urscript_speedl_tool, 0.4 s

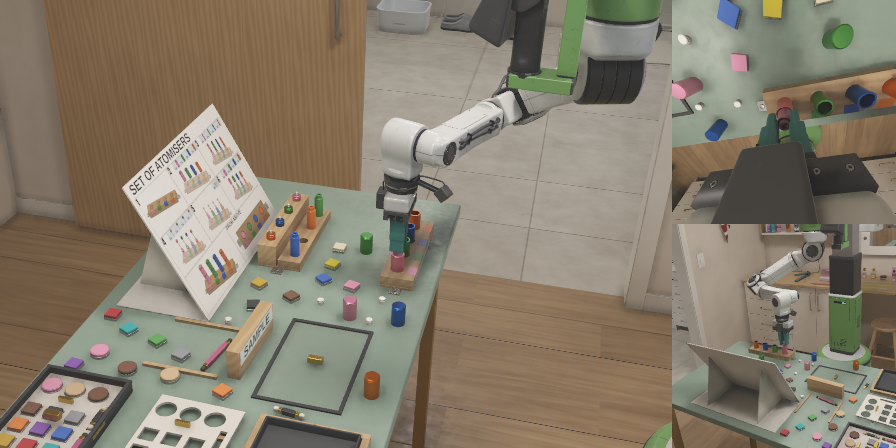R 140 915 1550, 0 100 0, 26 0 97, 18. Base. Camera 1804, 1 49 87, 100 -2 0

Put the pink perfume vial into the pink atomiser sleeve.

speedl(in_tool([0.000, -0.001, 0.027, 0.00, 0.00, 0.00]), a=5)
rq_move(255)
set_base([0.000, 0.000, 0.000])
